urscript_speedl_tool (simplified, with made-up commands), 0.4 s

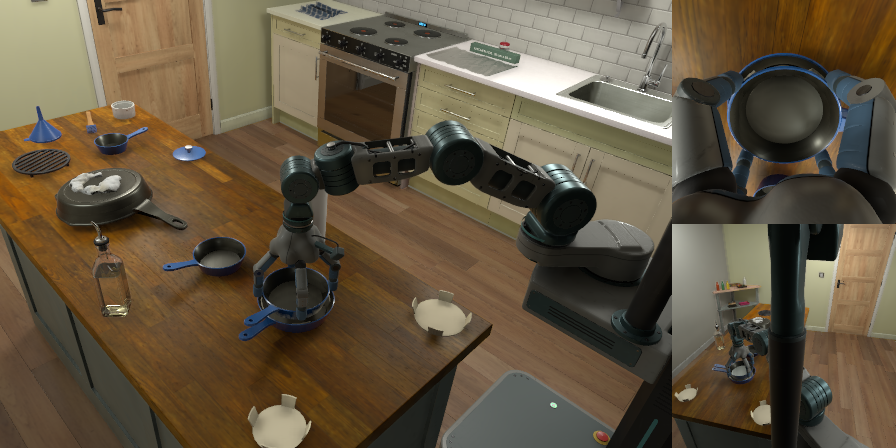R -42 755 867, 0 100 0, -98 0 -18, 138, tips 0 -76 157, 78 0 158, 0 81 158, -79 0 158. Base. Camera 818, 3 56 83, 100 -5 0

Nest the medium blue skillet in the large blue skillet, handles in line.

speedl(in_tool([-0.001, -0.001, 0.028, 0.00, 0.00, 0.00]), a=5)
rq_move(59)
set_thumb([0.000, -0.003, 0.000])
set_index([0.000, 0.000, 0.000])
set_middle([0.000, -0.003, 0.001])
set_ring([0.000, 0.000, 0.000])
set_base([0.000, 0.000, 0.000])
